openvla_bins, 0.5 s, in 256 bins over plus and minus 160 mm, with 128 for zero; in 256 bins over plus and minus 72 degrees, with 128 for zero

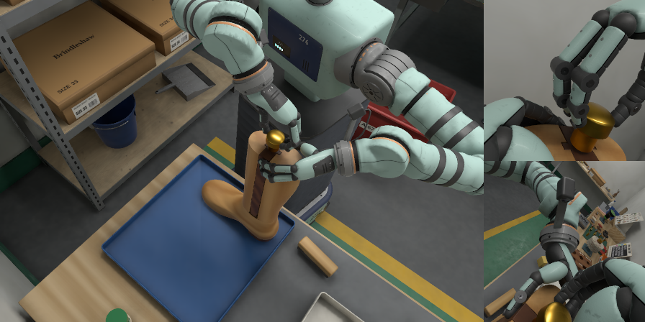R 62 -46 671, -5 55 84, 78 54 -31, 30, tips 13 18 104, 18 61 105, 3 61 105. L 61 -14 712, -73 -29 62, 63 -64 45, 50, tips 13 -9 105, 18 -70 105, 4 -71 106. Camera 934, 6 -54 -84

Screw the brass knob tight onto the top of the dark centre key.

128 128 128 125 170 192 34 130 149 121 127 114 124 128 121 126 128 128 128 128 128 128 111 128 128 128 128 128 128 128 128 128
